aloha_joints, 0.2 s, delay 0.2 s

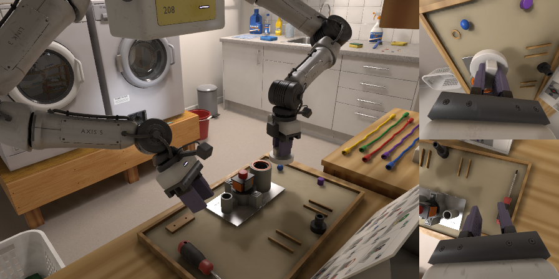R joints 11 57 -62 123 5 -49 -128, 349 -223 163, 55 25 -80, 42 -91 1, 34. L joints 53 37 -103 114 46 -73 -23, 323 132 138, 0 0 -100, 94 -35 0, 17. Torso joints 748. Base. Camera 761 -579 570, -65 62 -43, 70 71 -4
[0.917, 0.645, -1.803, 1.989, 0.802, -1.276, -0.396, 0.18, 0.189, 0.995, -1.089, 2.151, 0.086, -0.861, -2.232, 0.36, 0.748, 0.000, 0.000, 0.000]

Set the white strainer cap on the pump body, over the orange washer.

[0.775, 0.603, -1.643, 2.016, 0.741, -1.417, 0.200, 0.00, 0.189, 0.995, -1.089, 2.151, 0.086, -0.861, -2.231, 0.36, 0.748, 0.000, 0.000, 0.000]
